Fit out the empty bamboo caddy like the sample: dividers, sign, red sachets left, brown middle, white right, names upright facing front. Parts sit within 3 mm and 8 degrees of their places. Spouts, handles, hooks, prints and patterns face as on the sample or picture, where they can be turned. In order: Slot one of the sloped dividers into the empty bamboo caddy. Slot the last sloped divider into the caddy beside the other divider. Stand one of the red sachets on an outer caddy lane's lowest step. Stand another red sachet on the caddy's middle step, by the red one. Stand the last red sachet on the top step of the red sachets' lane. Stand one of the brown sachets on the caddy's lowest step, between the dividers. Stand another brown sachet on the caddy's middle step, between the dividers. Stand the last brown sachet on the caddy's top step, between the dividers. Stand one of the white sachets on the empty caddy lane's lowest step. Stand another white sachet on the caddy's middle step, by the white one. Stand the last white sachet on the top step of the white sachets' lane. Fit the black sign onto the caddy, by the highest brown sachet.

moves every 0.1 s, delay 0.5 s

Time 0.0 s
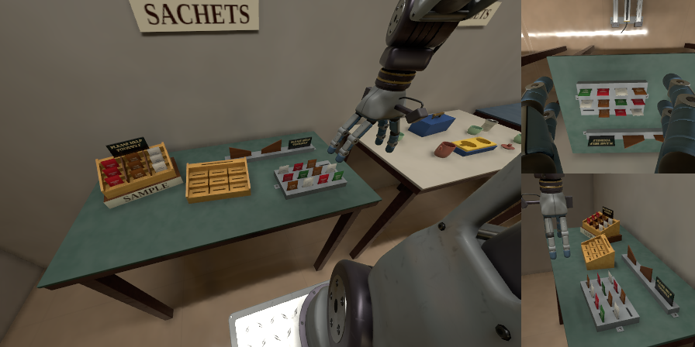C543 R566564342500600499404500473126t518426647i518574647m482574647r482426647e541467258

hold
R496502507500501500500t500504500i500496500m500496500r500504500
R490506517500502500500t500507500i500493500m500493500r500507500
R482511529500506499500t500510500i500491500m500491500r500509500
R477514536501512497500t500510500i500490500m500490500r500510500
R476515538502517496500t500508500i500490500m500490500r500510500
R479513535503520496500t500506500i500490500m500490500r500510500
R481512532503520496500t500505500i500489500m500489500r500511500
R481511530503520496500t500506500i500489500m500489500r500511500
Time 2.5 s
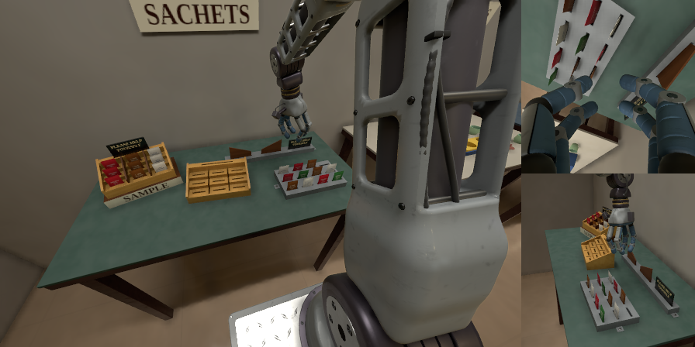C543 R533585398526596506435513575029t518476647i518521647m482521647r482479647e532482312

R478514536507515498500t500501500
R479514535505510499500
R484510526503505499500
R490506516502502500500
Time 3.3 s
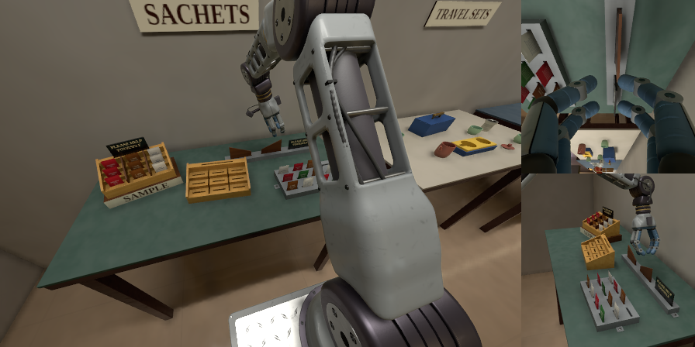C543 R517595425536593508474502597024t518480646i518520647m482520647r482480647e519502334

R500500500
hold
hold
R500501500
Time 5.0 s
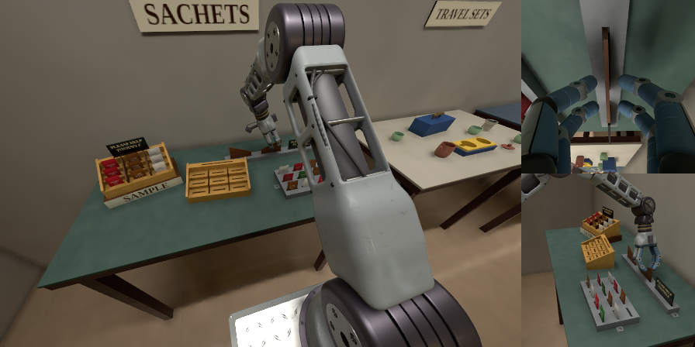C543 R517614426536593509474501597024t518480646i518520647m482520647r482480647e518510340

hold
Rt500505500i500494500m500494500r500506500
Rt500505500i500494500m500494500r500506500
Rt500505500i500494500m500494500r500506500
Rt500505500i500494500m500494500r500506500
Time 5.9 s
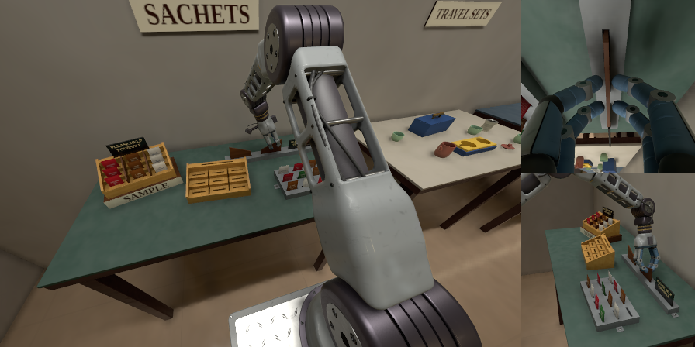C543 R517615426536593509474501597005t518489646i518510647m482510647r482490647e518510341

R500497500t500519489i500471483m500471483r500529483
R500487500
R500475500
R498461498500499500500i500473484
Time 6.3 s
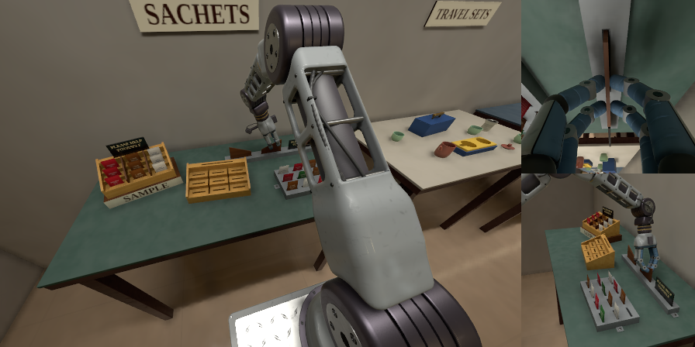C543 R517615426536593509474501597000t518491646i518508646m482508646r482492646e518510341

R495453496500497500500
R487453488500491500500
R480462481500485500500
R474474476500481499500
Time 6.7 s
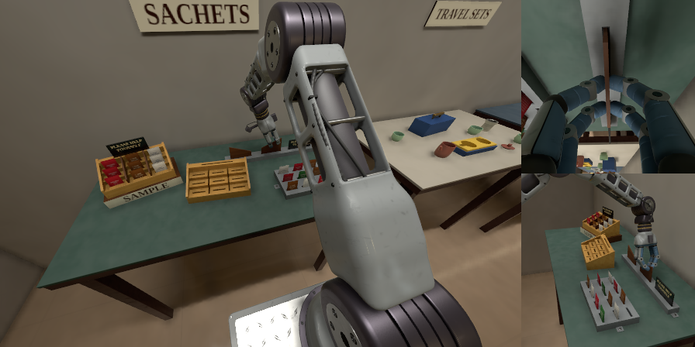C543 R517608426536593509474501597000t518492646i518507646m482507646r482493646e518508339

R474484476499480499500
R473492476499480500500
R474494476500480501500
R474497476500480500500
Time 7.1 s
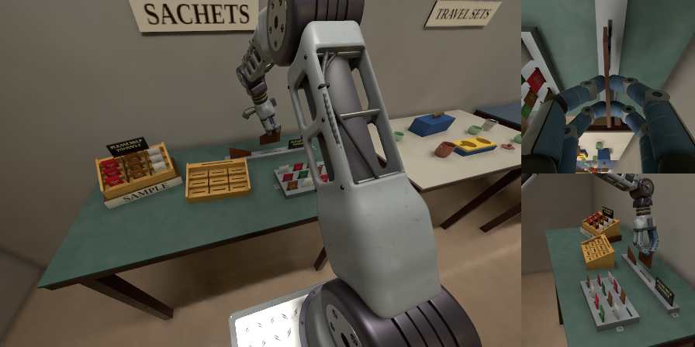C543 R511591421534593515460500592000t518492646i518507646m482507646r482493646e518498330

R474498475500480500500
R474500476499480500500
R474499476500479500500
R473501476500479500500
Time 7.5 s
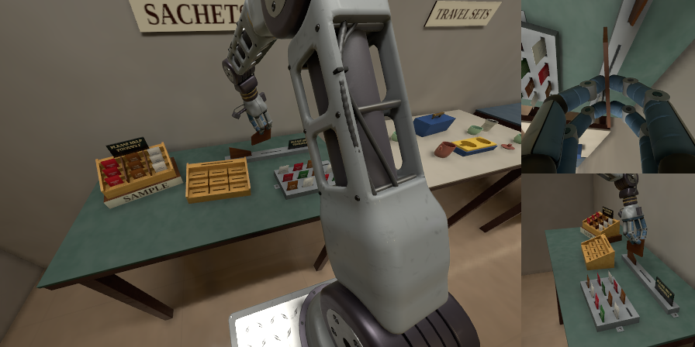C543 R502588412530593522439501579000t518492646i518507646m482507646r482493646e516490319

R473500475500480501500
R473500476499480501500
R474500476499480500500
R474500476500480500500
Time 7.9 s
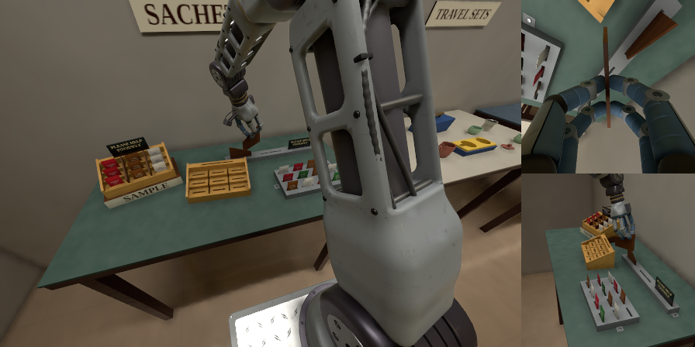C543 R491587403523593529419501559000t518492646i518507646m482507646r482493646e515485310

R474501476500480500500
R474500476500479500500
R473502476499479500500
R472502474500480501500
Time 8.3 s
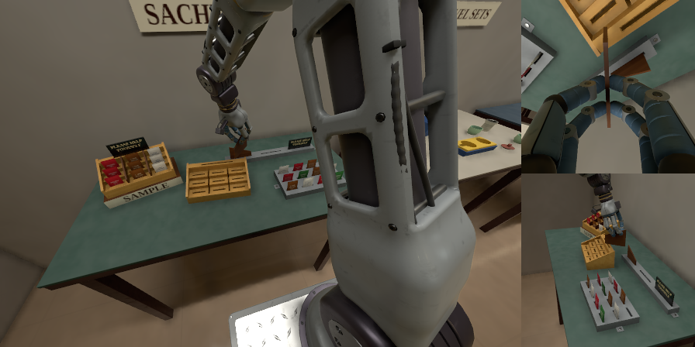C543 R480587394513593534406501534000t518492646i518507646m482507646r482493646e514481303

R470503473500481501500
R470503472500484500500
R471503475499489500500
R479502482
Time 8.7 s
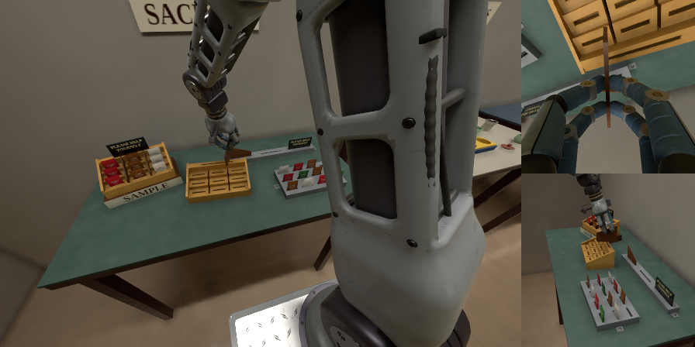C543 R469588384503593536400501506000t518492646i518507646m482507646r482493646e513478297

R488502490
R496501496500500500500
hold
hold
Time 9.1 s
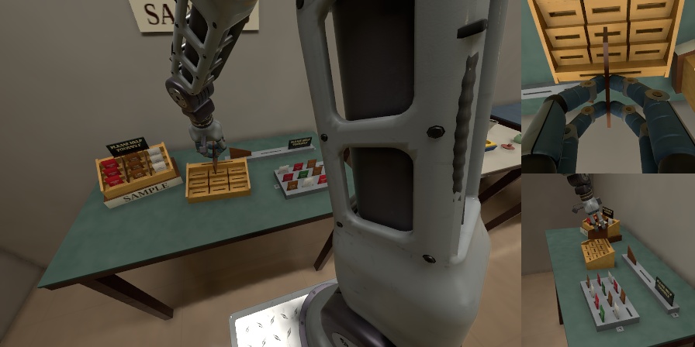C543 R457589374495593536401501484000t518492646i518507646m482507646r482493646e512477292

hold
hold
R495508500499500500500
R491517500
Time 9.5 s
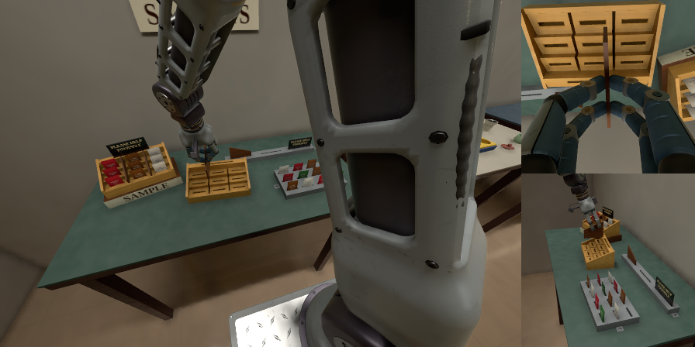C543 R454590371495593536401501483000t518492646i518507646m482507646r482493646e510477291

R490525500498501500500
R494524499
R497519500
R499511500
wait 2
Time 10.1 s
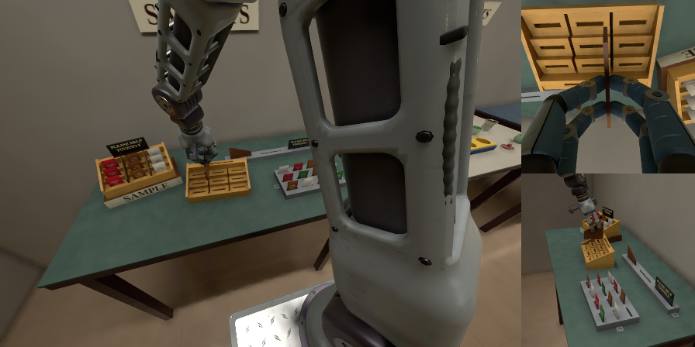C543 R452594371495594535401501483000t518492646i518507646m482507646r482493646e507479294

R500500500
hold
hold
R500501500
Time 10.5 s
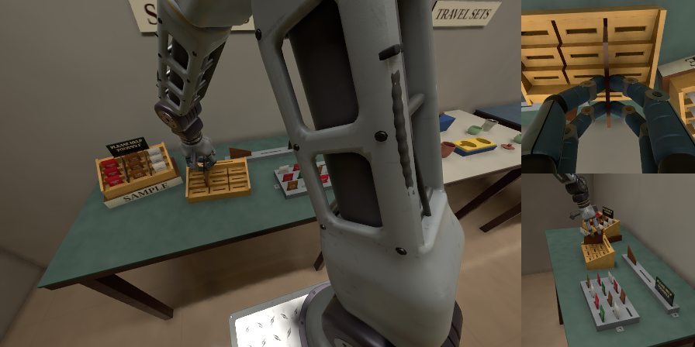C543 R451600371495594534401500484000t518492646i518507646m482507646r482493646e504481297

R500503500
R500505500
R500506500
R500506500
R500505500500499501500
R501505500
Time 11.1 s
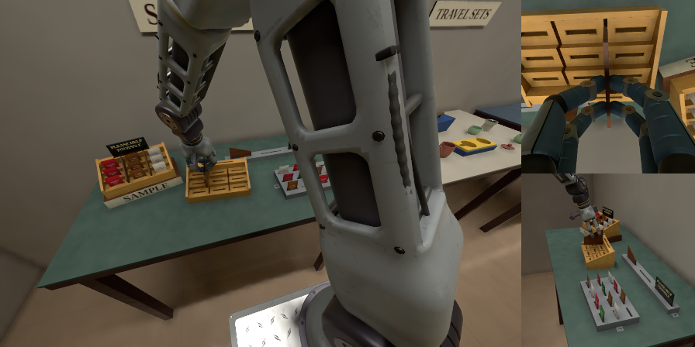C543 R451601371495594534401500484000t518492646i518507646m482507646r482493646e504482297

R501505500
R500506500
R500506500
R500506500501500500500
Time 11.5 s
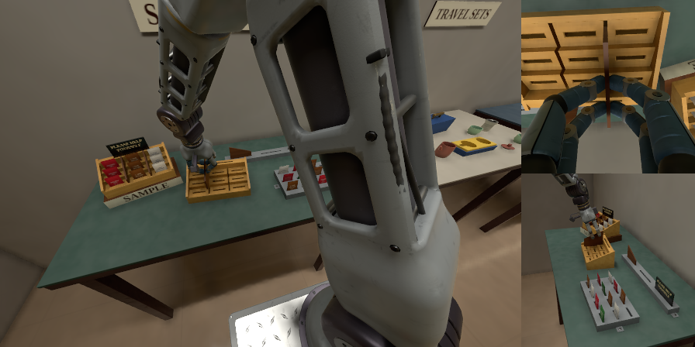C543 R451603371495594534401500484000t518492646i518507646m482507646r482493646e503482298

R500506500
R500506500
R500506500
R500505500
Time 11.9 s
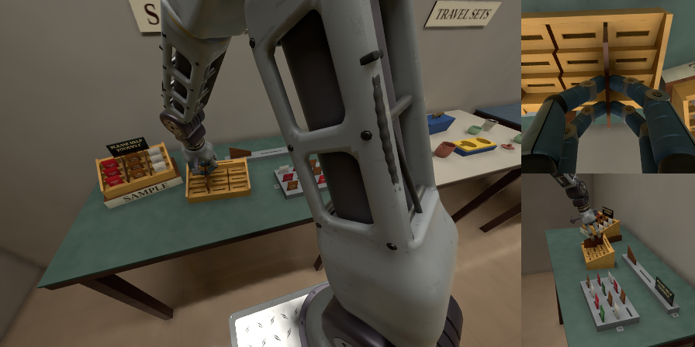C543 R451605371494594534401499483000t518492646i518507646m482507646r482493646e503483299

R500505500501500500500
R500505500
R500506499
R500506500
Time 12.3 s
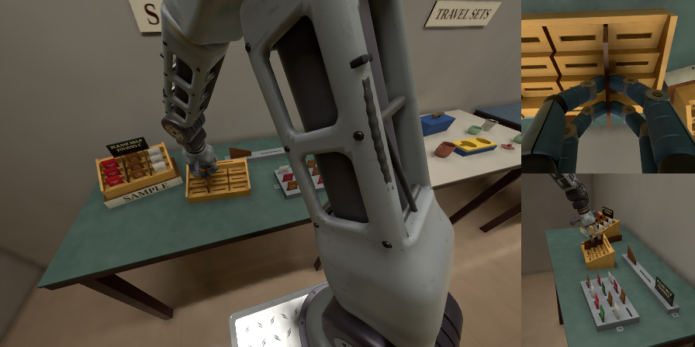C543 R451608371494594535401500483000t518492646i518507646m482507646r482493646e502484300

R500506500
R500506500
R500506499
R500505499
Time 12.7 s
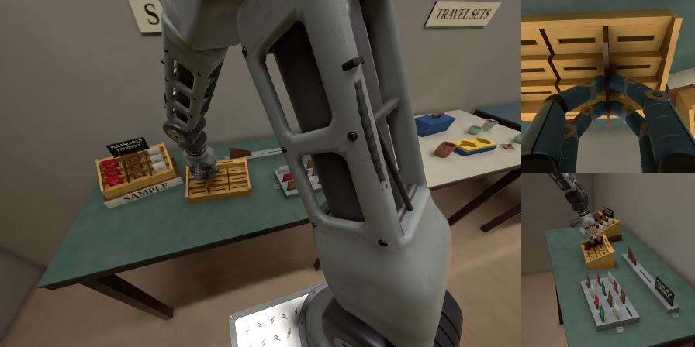C543 R451610371494593536401500483000t518492646i518507646m482507646r482493646e501484300

R500505500
R500504500
hold
hold
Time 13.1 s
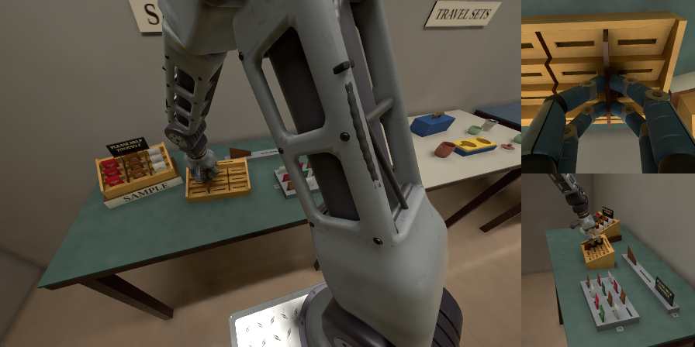C543 R451612371494593536401500483000t518492646i518507646m482507646r482493646e500485301

hold
R500501500t500510495i500485493m500485493r500515493
Rt500501500i500499500m500499500r500501500
R500502500t500499500i500501500m500501500r500499500
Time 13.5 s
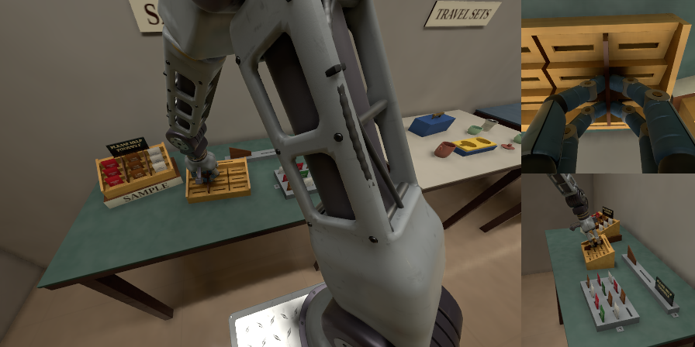C543 R451614371494593536401500483000t518492646i518507646m482507646r482493646e499486302

hold
Rt500499499i500500499m500500499r500500499
Ri500501500m500501500r500499500
Rt500495500i500505500m500505500r500495500
R500498500t500490501i500511500m500511500r500490500
R500488500r500490500
R500475500m500506500
R501462501500501501500t500499500r500498500
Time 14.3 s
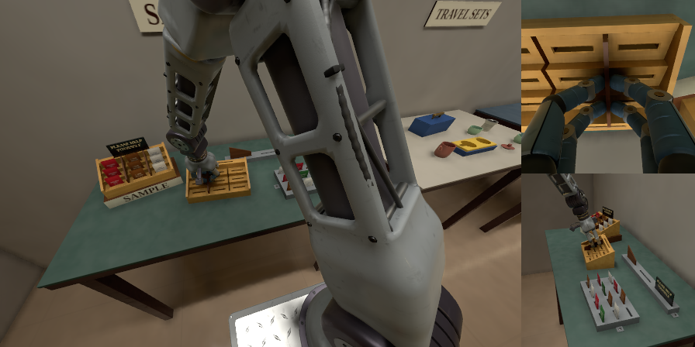C543 R451614371494593536401500483003t518490646i518509646m482509646r482490646e499486302

R502456504499504502500
R508459515495513506500
R514469527491523510500
R519481537487531513500
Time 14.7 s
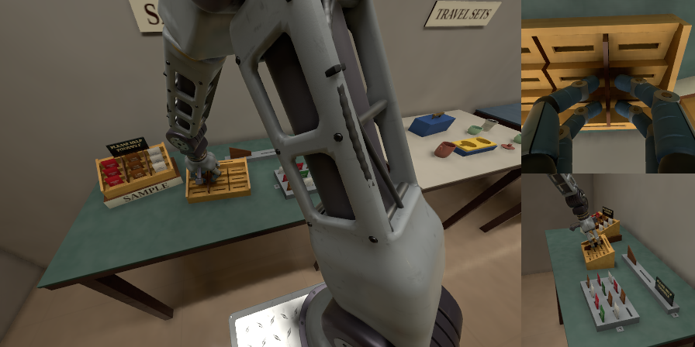C543 R451612371494593536401500483022t518480646i518518646m482519646r482481646e501484300

R520488539485535513500
R521495540483538512500
R522497540483539511500
R522500541483539510500
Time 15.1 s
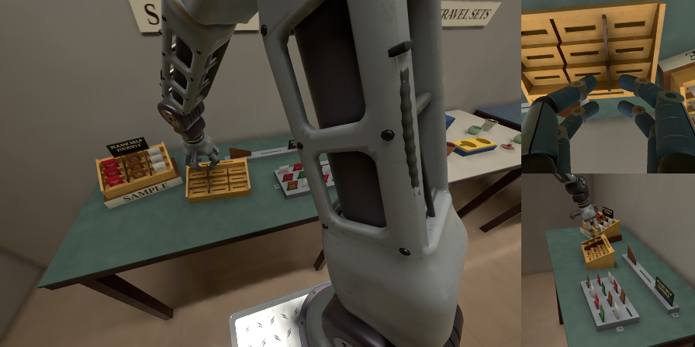C543 R453596374492594533400494495024t518480646i518520646m482520646r482480646e508480297

R522501541483539508500
R521504541482539506500
R521506540482537505500
R519511535486529503500
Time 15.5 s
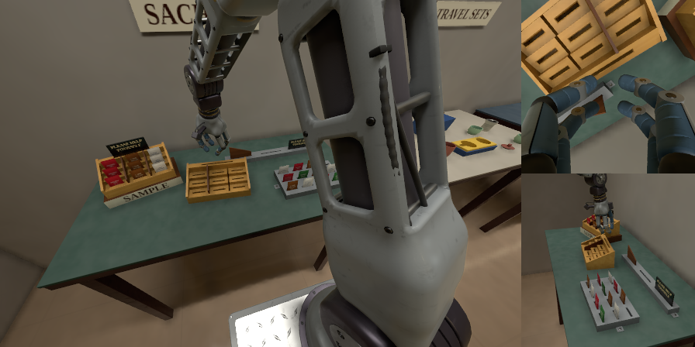C543 R461591389488598517413482545024t518480646i518520646m482520646r482480646e512485309

R516518529491519501500
R508530517496509500500
R504540508
R500540501
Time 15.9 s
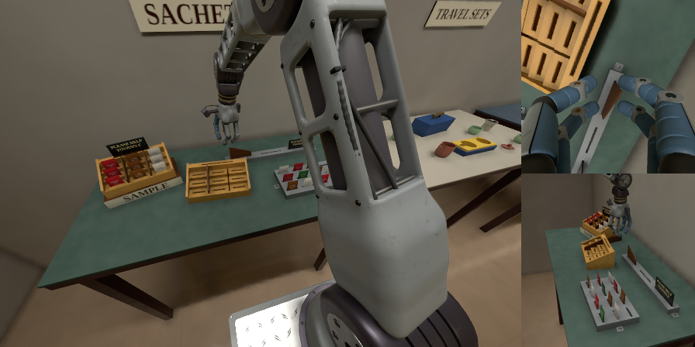C543 R469592405483598501451491587024t518480646i518520646m482520646r482480646e514496326

R500534500500500500500
R500523499
R500514499
hold
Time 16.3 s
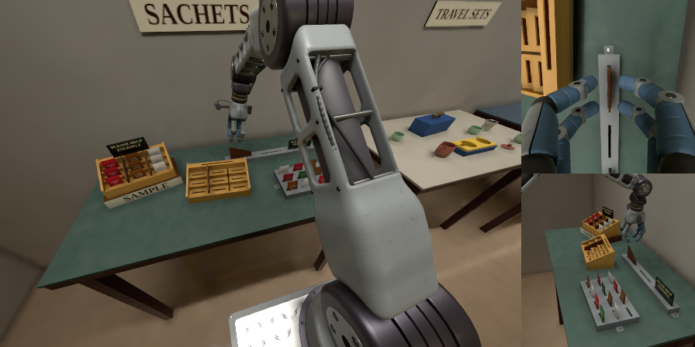C543 R474601414480598493473501596024t518480646i518520646m482520646r482480646e515505336

hold
hold
R499501500t500501500i500499500m500499500r500501500
Rt500504500i500496500m500496500r500504500
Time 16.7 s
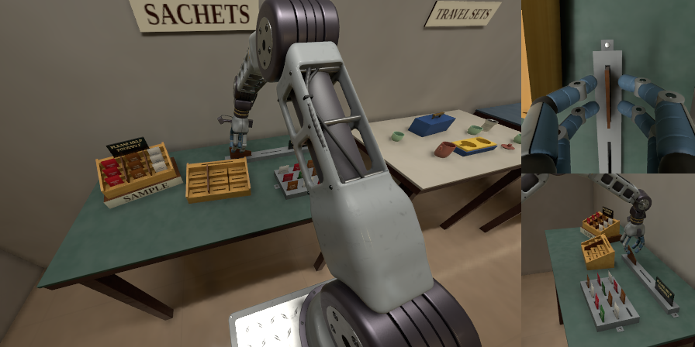C543 R474613414480598493473501596024t518480646i518520646m482520646r482480646e514509339

Rt500504500r500504500
Rt500504500i500496500m500496500r500504500
Rt500504500i500496500m500496500r500504500
Rt500504500i500496500m500496500r500504500
Rt500504500i500496500m500495500r500504500
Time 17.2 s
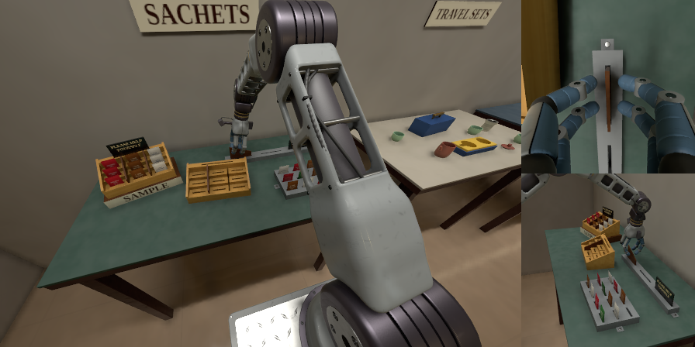C543 R474614414480598494473501596023t518481646i518520646m482519646r482481646e514509339

Rt500504500i500495500m500495500r500505500
Rt500504500i500495500m500495500r500505500
Rt500504500i500495500m500495500r500505500
R500499500t500505500i500498500m500495500r500502500
